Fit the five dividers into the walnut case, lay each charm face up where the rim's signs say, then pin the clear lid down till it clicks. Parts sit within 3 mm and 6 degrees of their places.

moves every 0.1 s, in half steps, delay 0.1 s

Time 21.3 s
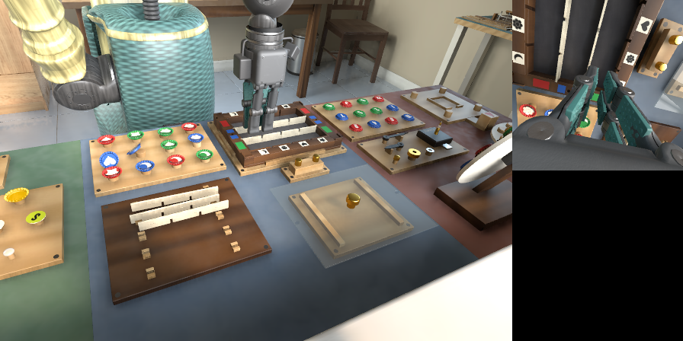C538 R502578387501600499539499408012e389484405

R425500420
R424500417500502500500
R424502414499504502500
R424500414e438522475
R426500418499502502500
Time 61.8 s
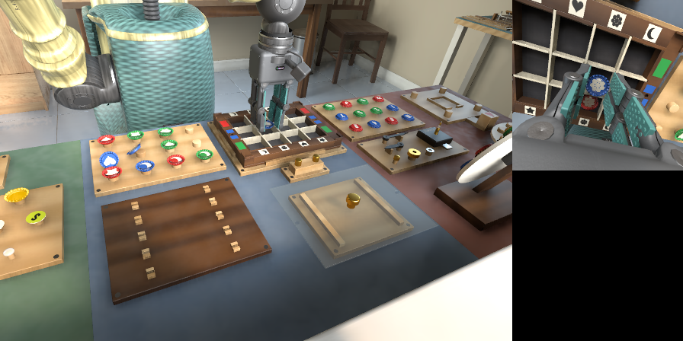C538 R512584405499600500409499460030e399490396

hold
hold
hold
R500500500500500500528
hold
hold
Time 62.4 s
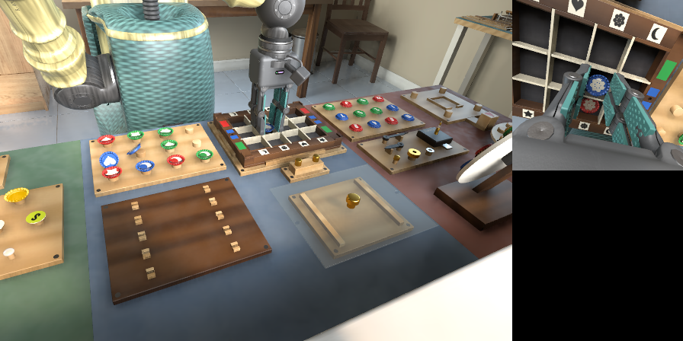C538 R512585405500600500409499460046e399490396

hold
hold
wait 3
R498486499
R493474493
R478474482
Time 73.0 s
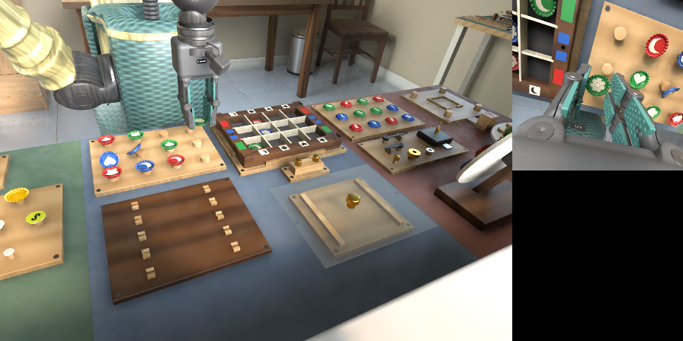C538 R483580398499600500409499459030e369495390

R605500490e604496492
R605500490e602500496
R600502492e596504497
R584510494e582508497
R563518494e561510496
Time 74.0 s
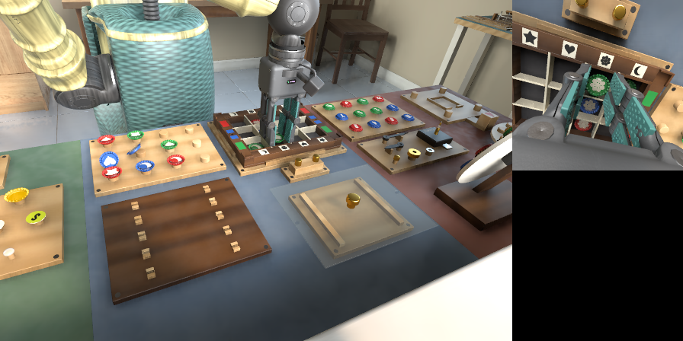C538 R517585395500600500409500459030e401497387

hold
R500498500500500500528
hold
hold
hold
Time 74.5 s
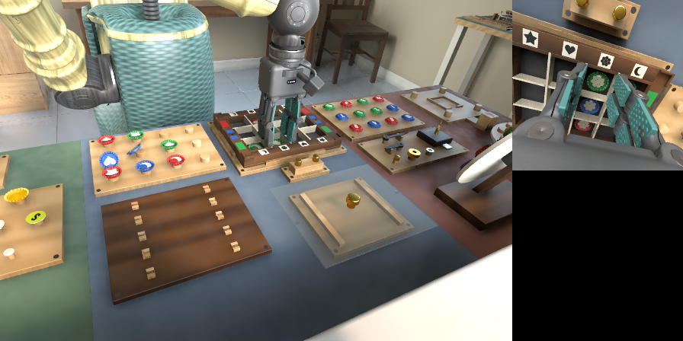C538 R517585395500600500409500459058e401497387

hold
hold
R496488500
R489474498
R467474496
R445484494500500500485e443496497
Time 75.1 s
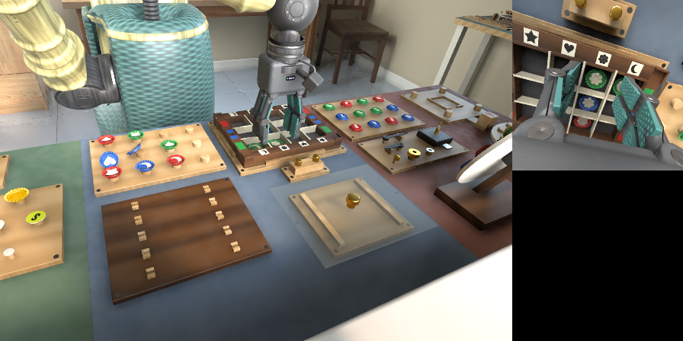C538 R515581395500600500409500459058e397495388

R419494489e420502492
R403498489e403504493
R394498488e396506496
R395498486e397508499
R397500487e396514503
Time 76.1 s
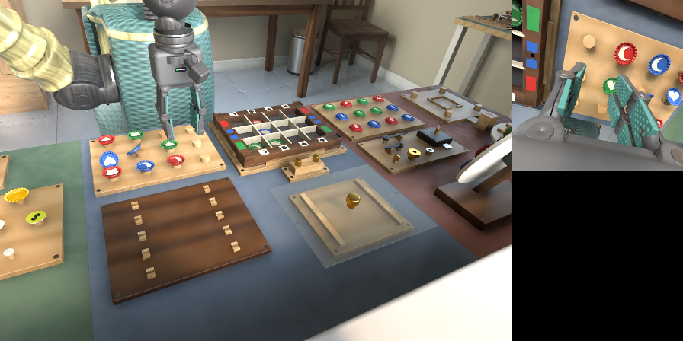C538 R466580389501600500409501459043e346502389

R487500499
R496500500
hold
hold
R500508500
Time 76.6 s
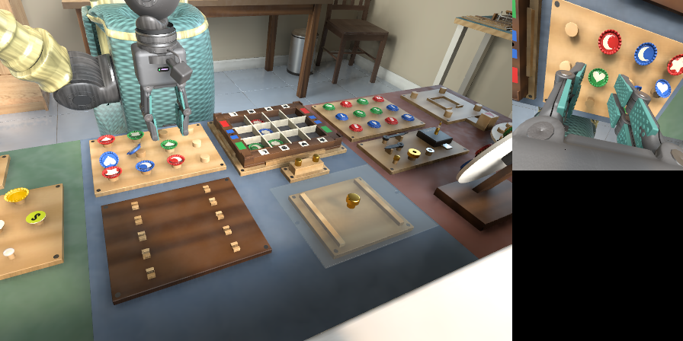C538 R463580388500600500409500459043e344502389

R500518500
R500526500
R500530500
R498526499499500502500e505508489
R498518499
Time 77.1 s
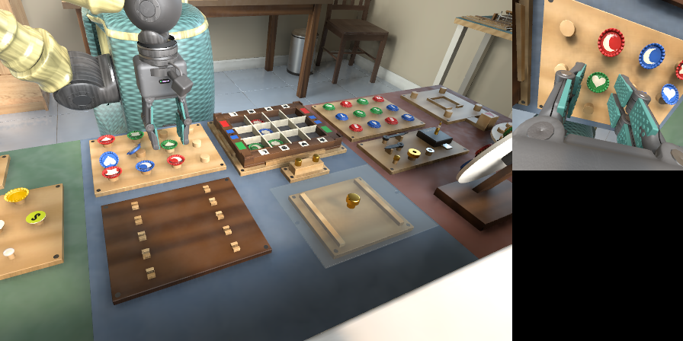C538 R463587388500600500409500459043e346503387

R500508500
hold
R502500501500500500483
hold
hold
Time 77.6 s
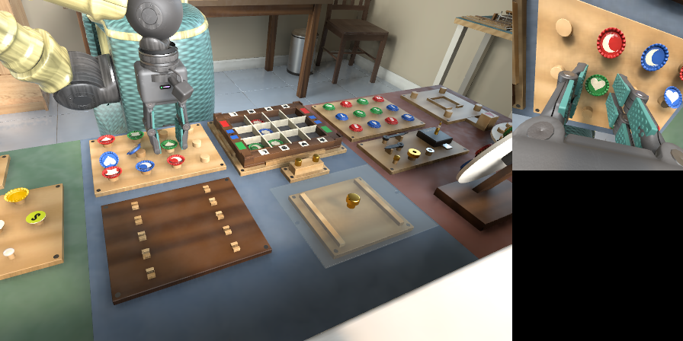C538 R463588388499600500409499459030e346504387

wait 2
R500498500500500500495
hold
R500500500
hold
R500498500
R502486501
R508472503
R523464505
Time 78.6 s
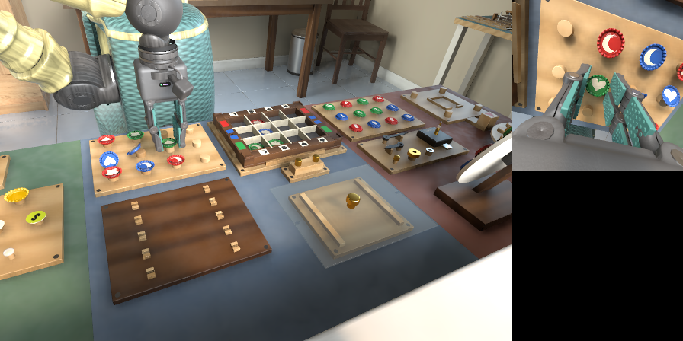C538 R463585388500600500409500459030e346503388

R542466508
R570478513e568480498
R589492516e588480492
R598500517e599480493
R600500518e601482497
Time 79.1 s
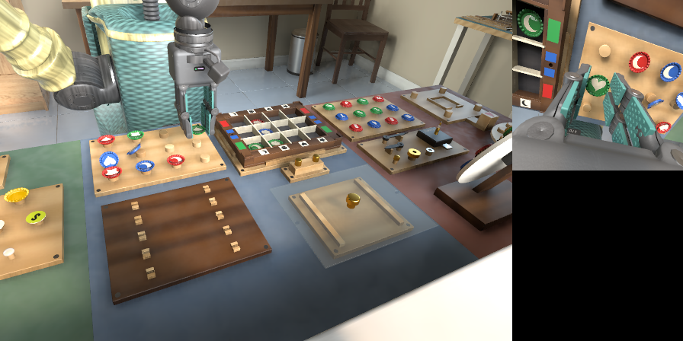C538 R482580391499600500409499459030e365497388

R600500518e602486500
R600500518e599490501
R600500518e597494504
R602502519e597498507
R600502518e596502508
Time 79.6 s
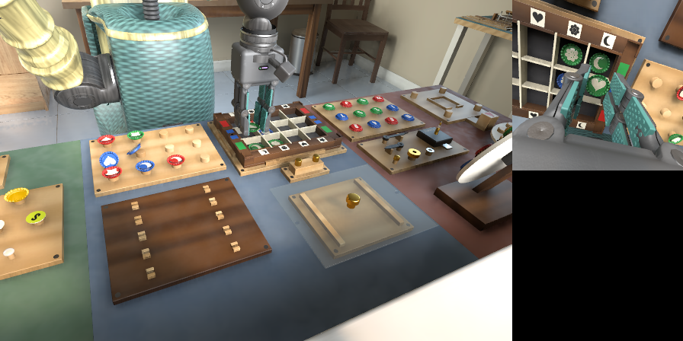C538 R509580396499600500409499460030e393495389

R594502516e589506509
R577510513
R556520509
R530522505
R511522502
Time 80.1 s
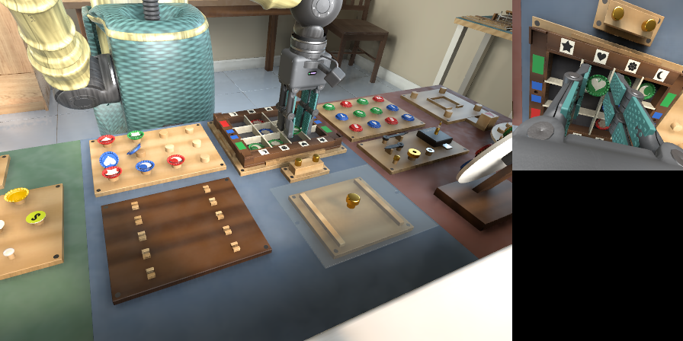C538 R527583399499600500409499459030e412496391

R502514501
hold
R500500500
hold
R500500500500500500528
hold
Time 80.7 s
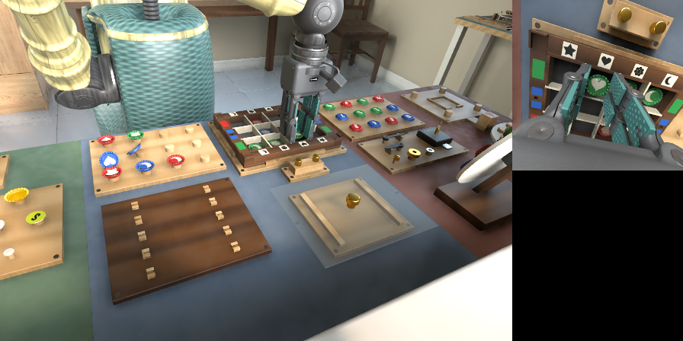C538 R528585399500600500409499459030e412497391

hold
hold
hold
hold
R497486498
R490474496e483498497
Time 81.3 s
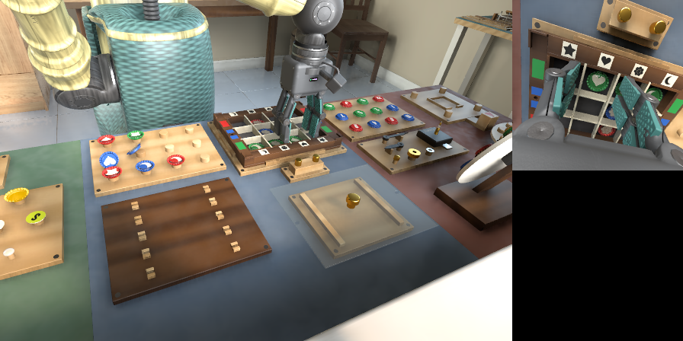C538 R527585399499600500409499459058e412496391

R471474489
R452482479500500500485
R429490470e426498486
R414496465e410502481
R404500461e403506482
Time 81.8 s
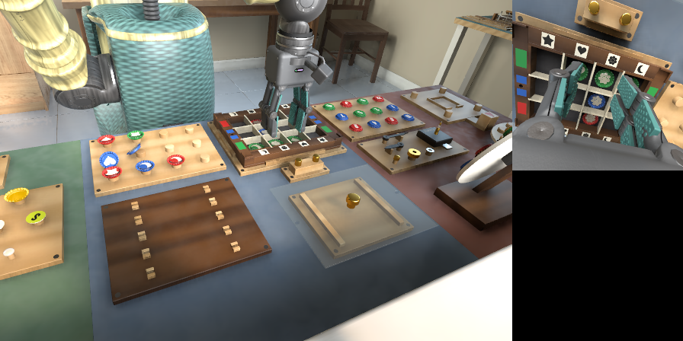C538 R515580394500600500409500459043e395496388

R404500461e403508486
R404500461e403510489
R404500461e402514490
R404500461e403516493
R407500460e406520495
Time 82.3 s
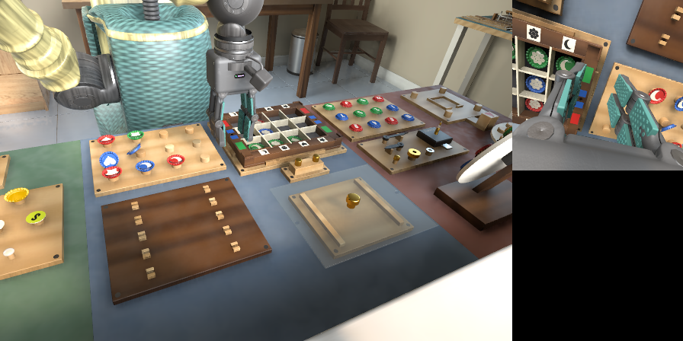C538 R489580384500600500409500459043e368499385

R414500465e414522498
R427500470e425520500
R447500479
R468498487
R487500494
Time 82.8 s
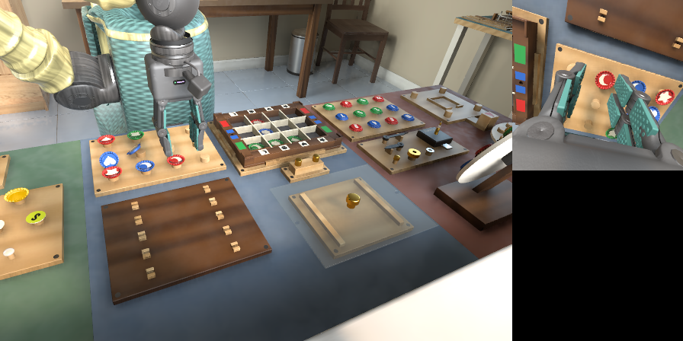C538 R469580376500600500409500459043e351504385

hold
R500500500500500500500
hold
hold
R502508501
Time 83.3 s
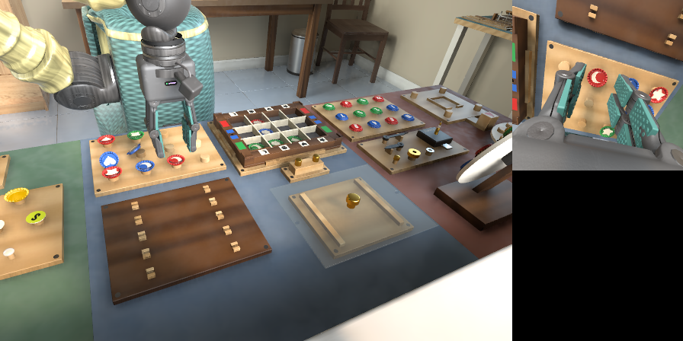C538 R468580375500600500409500459043e350504385

R502518501
R502526501
R500528500
R500524500
R500518500e502508489
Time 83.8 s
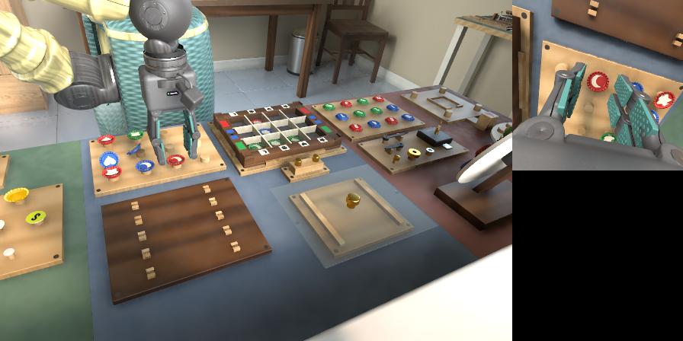C538 R468586375500600500409500459043e351505383

Re501508491
R500504500
hold
R500498500500500500483
R500498500
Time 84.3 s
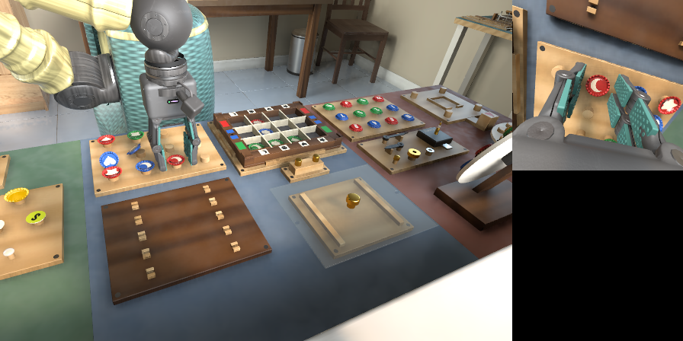C538 R468588375500600500409500459043e351506382

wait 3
R500500500500500500495
hold
hold
R503486502
R506472506
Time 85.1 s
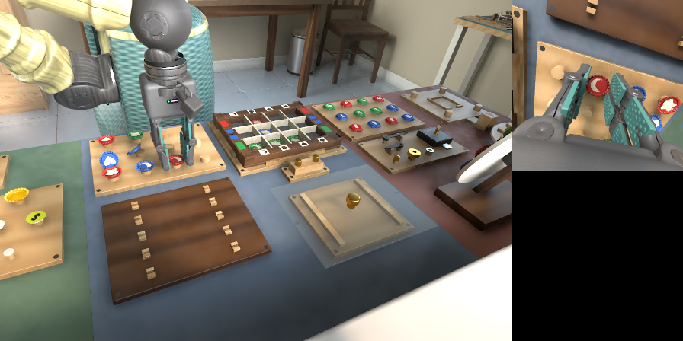C538 R469587375500600500409500459030e351505383

R515462521
R529464537
R547476558e547472515
R559490572e561472515
R566498579e569470518
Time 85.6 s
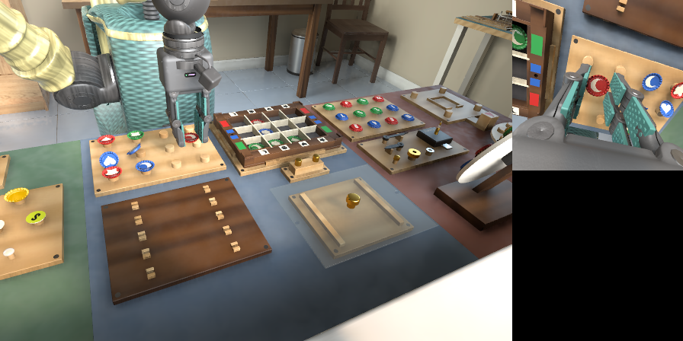C538 R478580387500600500409500459030e360498387

R565500581e573470520
R563500580e572472521
R563502577e572476521
R551508565e562482518
R537516549e549490512
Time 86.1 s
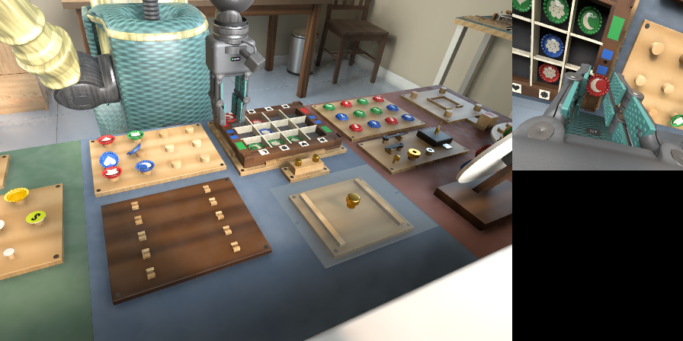C538 R494580407499600499409499459030e379491393

R521524527e531498503
R510524511e517502496
R502516504e508504495
hold
hold
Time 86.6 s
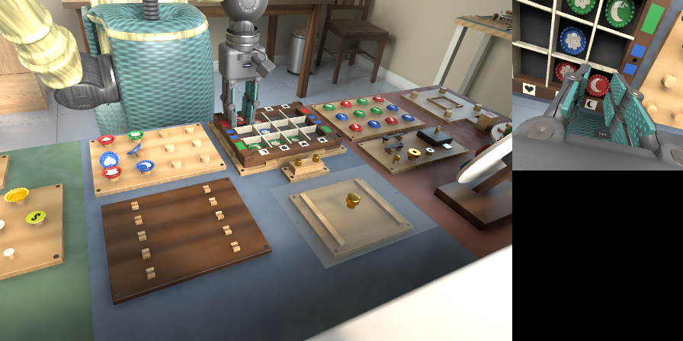C538 R497585411500600500409500459030e384491394

hold
R500498500500500500520
hold
R500500500
hold
hold
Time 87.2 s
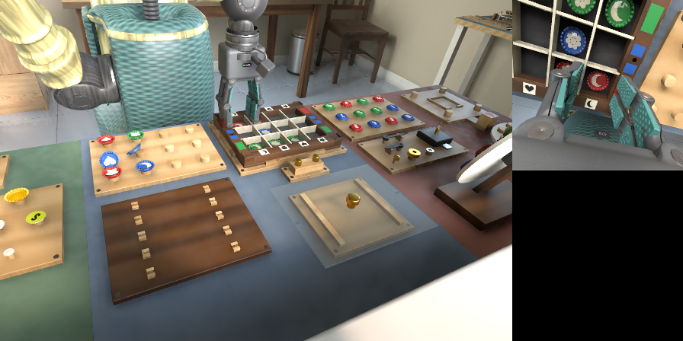C538 R497585411500600500409500459050e384491394

hold
R497486498
R489474495
R468476491
R446486485500500500493e439506495
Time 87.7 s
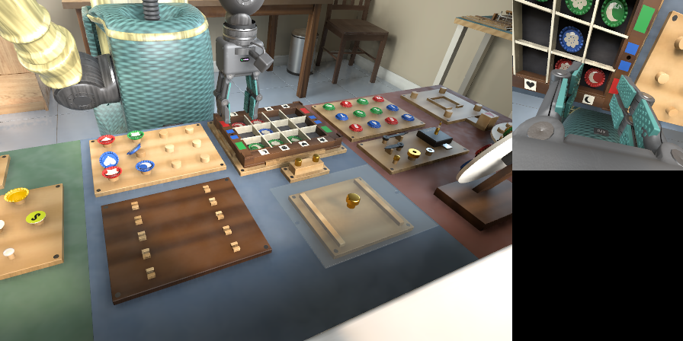C538 R494581410500600500409500459050e379490394

R423492475e416516490
R407498472e401522492
R398498471e392526496
R400498471e392530498
R399500469e393536501
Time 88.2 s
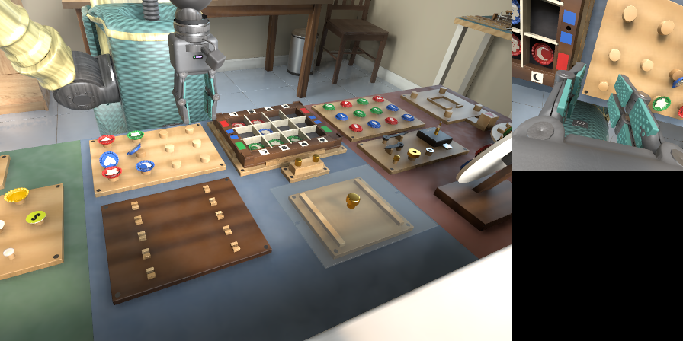C538 R470580403501600500409501459043e352497393

R400500471e394540504
R408498473e402542505
R421500476e416542506
R444500484e442538499
R466500490e466530490
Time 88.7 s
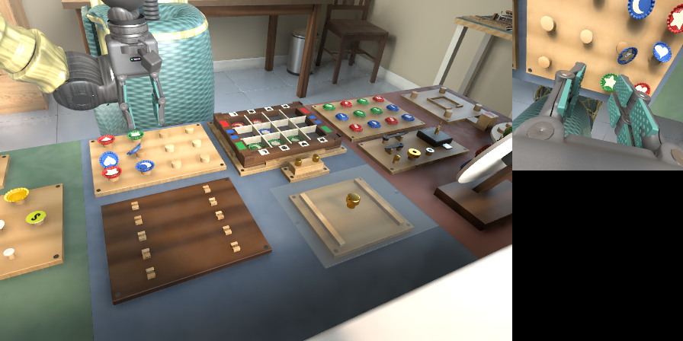C538 R447580396501600500409501459043e327508393

R484498495e486516491
hold
hold
hold
R498510499
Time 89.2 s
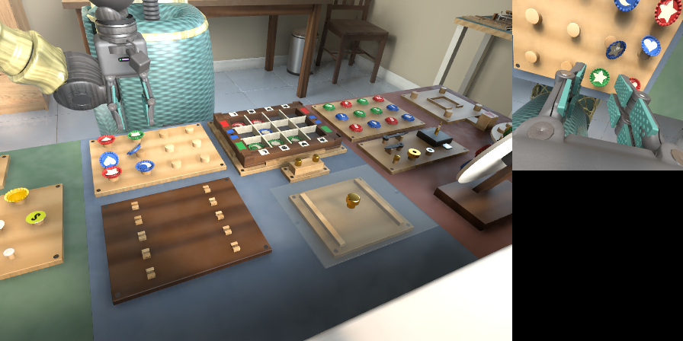C538 R445580396500600500409500459043e325510392

R498520499
R498528499
R498530499
R498524499
R500516500
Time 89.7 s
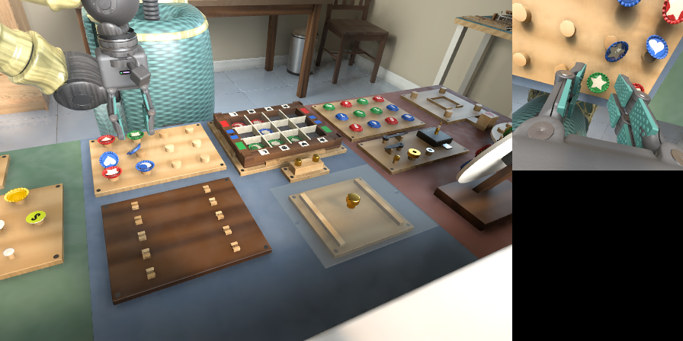C538 R444587395500600500409500459043e326511391

R501508503
hold
R500500500
R501500498500500500483
hold
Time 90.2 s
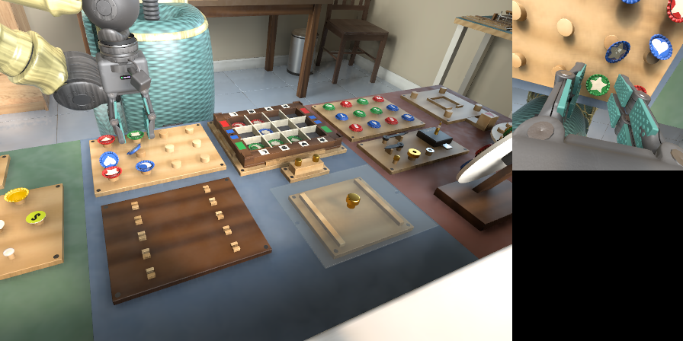C538 R444588395500600500409500459038e326512391

hold
hold
hold
R499500502499500502494
hold
R502500501500500500500
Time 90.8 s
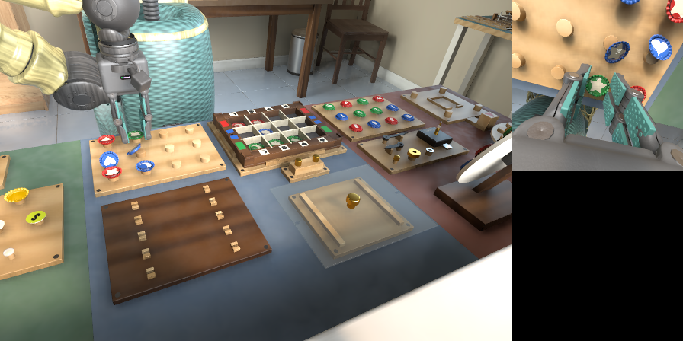C538 R444588395499600500409499459030e326511391

hold
R500498500
R502484501e499502497
R509470501
R527464503
R551466506
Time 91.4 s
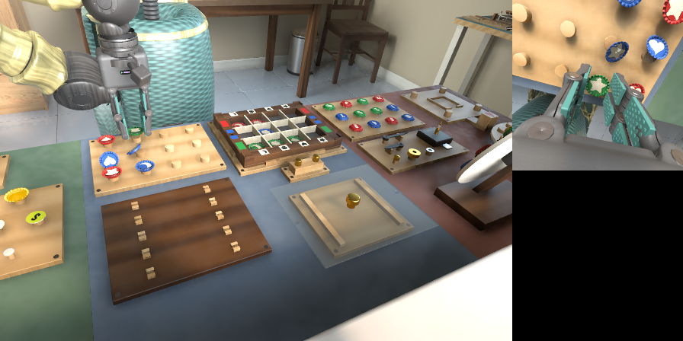C538 R446584395500600500409500459030e328509391

R578478507e580460493
R596492509e601462486
R605500509e610464486
R607500510e612468490
R607502510e609474493
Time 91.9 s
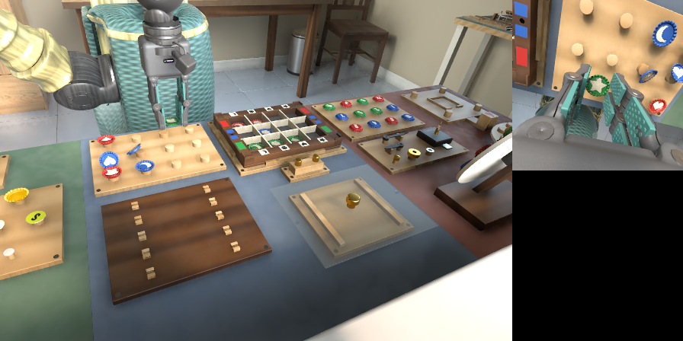C538 R469580398499600500409499459030e355499389

R609502511e610478494
R607500510e608484497
R607500510e606488500
R608502509e606494500
R607502510e604498504
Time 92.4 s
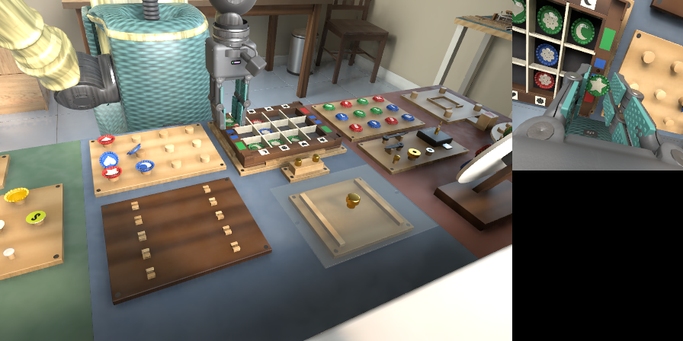C538 R498580400499600500409499459030e385495388

R607500510e603502506
R607500510e601504509
R605500509e600508511
R601502509e594512512
R586508507e579514510
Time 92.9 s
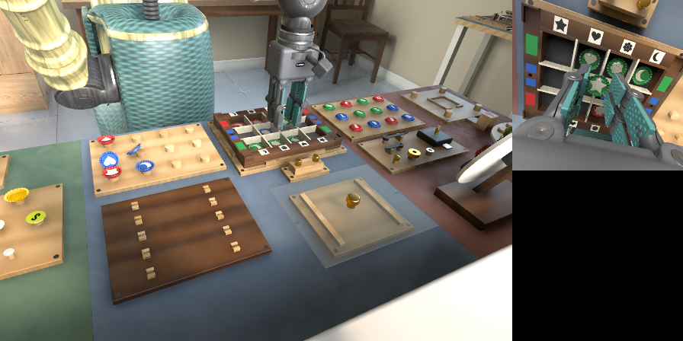C538 R526580403499600500409499459030e413496391

R565518505e561514505
R534524502
R513524501
R503514499
hold
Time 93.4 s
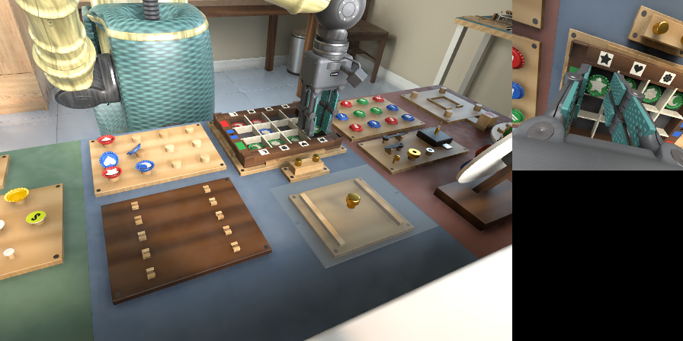C538 R538585404500600500409500459030e422499391

hold
R499500497
hold
R501500498
R501500498500500500520
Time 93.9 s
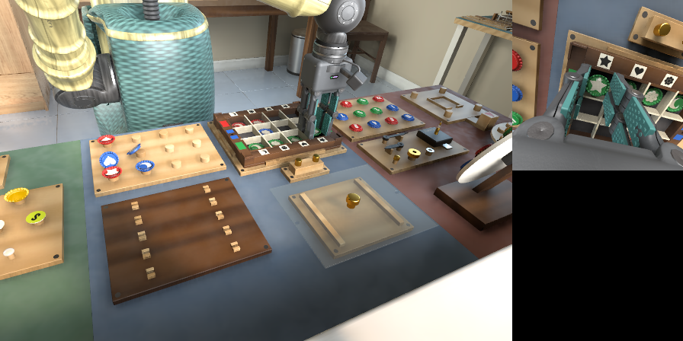C538 R538585404500600500409500459030e422499391

hold
hold
hold
hold
hold
R496484500
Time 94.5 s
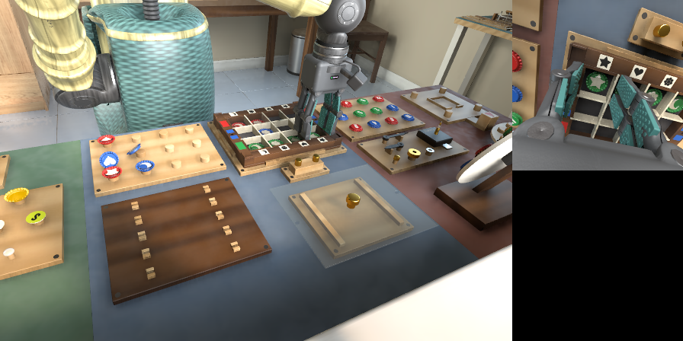C538 R538585404500600500409500459050e422499391

R490472496
R470472488e464494494
R447484479500500500493e444496484
R423492468e423494480
R410496462e410494479
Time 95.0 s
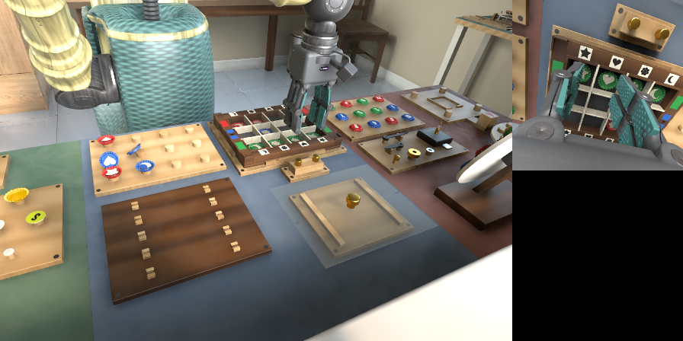C538 R527580399500600500409500459043e410497389

R402500460e402498479
R402502460e403504482
R402500460e402506483
R402498460e403508486
R402498460e401512488
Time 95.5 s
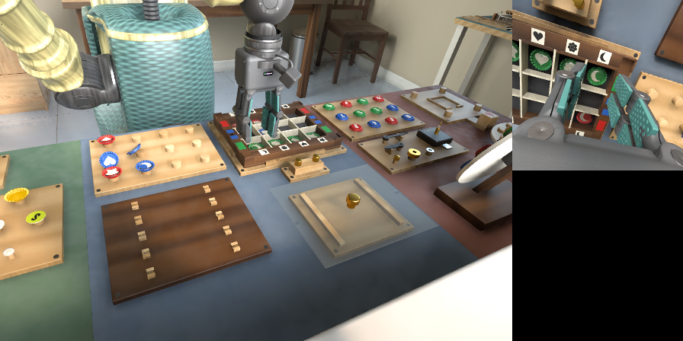C538 R501580388501600500409501459043e383498384

R402500460e402516490
R402500457e402520495
R402498460e402524498
R402500460e403526500
R405500459e405528501
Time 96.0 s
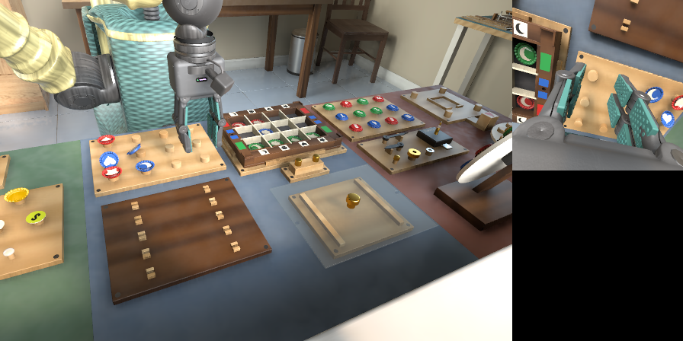C538 R474580377501600500409501459043e355504382

R410500462e412530504
R421500467e423528506
R446498478e447520505
R468498487
R487500494
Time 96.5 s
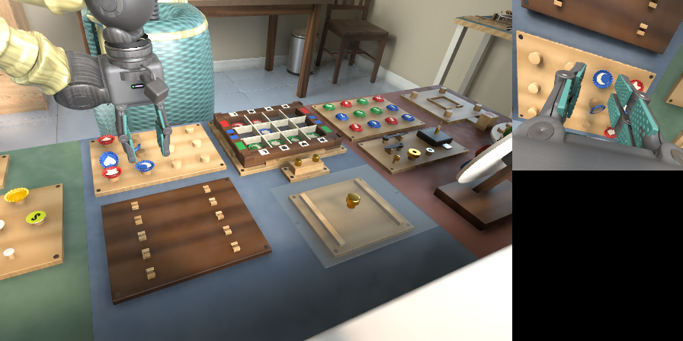C538 R456580370501600500409501459043e337511383

R497500498
hold
hold
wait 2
R500508500
R500518500
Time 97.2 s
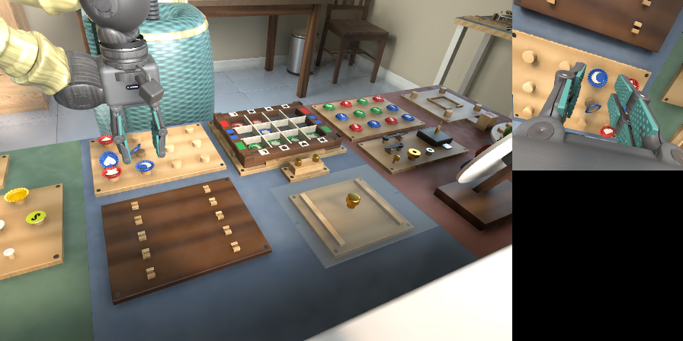C538 R456581370500600500409500459043e337511383

R500526500
R499530502
R500526500
R500518500
hold
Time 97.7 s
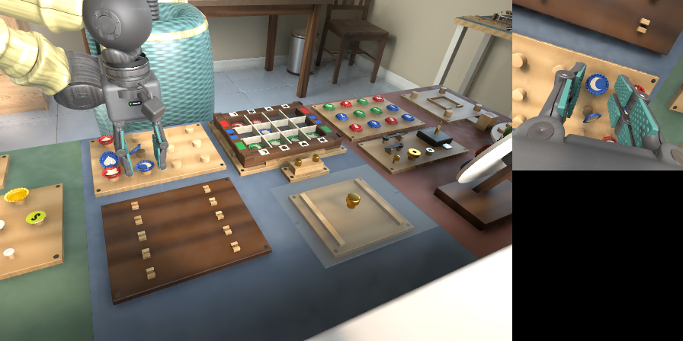C538 R456587370500600500409500459043e338512382

hold
R502500501500500500483
hold
hold
hold
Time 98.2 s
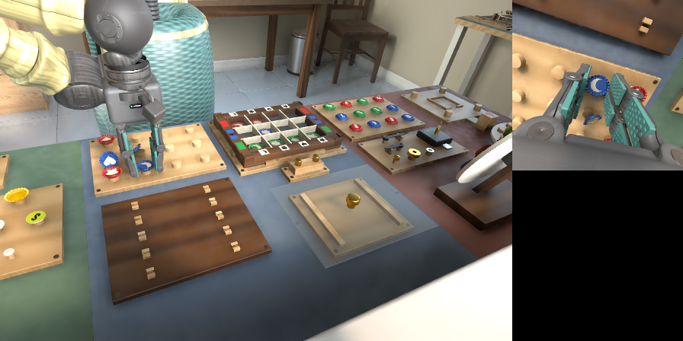C538 R456588370500600500409500459030e338512382

hold
R500500500500500500494
hold
hold
R502486501e500502500
R507472504e502496504
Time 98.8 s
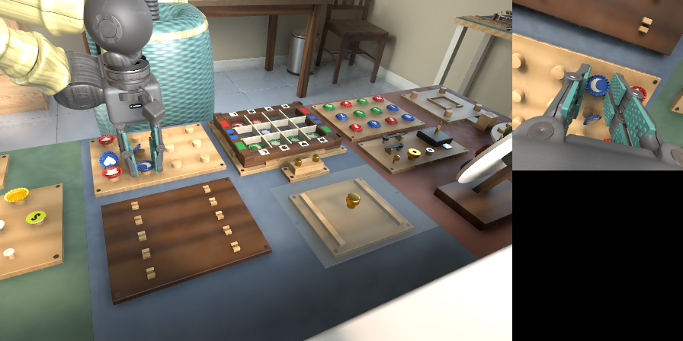C538 R456587370500600500409500459030e338512382

R520462513e516484508
R536462525e535474508
R558476539e558468506
R575492550e576464503
R585500556e586466502
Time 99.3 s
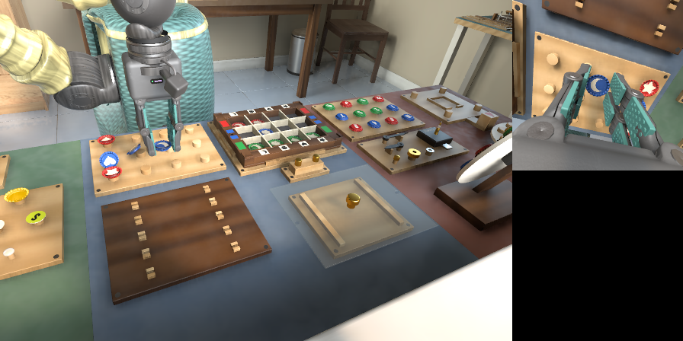C538 R467580378499600500409499459030e349505384

R587498557e588468503
R586500559e588470506
R584500558e588474510
R584500558e589478513
R582502554e586482514
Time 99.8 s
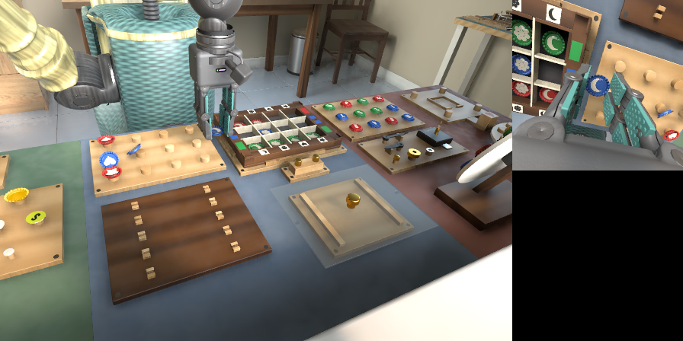C538 R490580393499600500409499459030e374497386

R567510544e573486508
R550516534e554494504
R527522517
R510524506
R502514501
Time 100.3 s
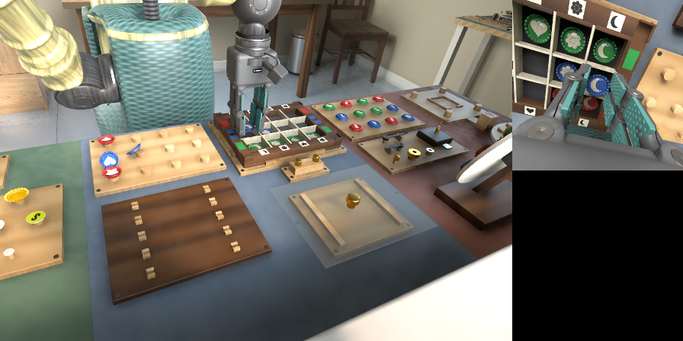C538 R502584400500600500409500459030e387495387

hold
hold
R499500502
R501502503
hold
R500500500500500500528
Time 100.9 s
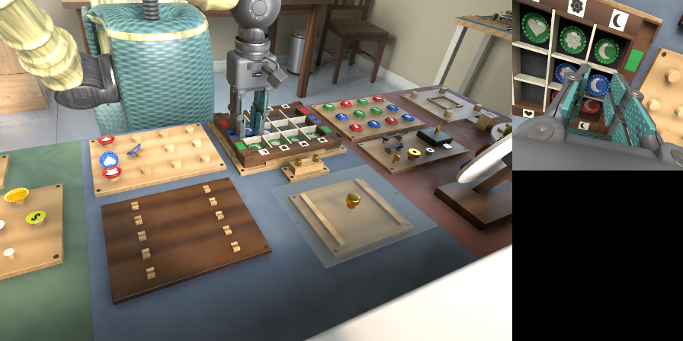C538 R502585401500600500409500459030e387495387

hold
hold
hold
hold
hold
R497486501
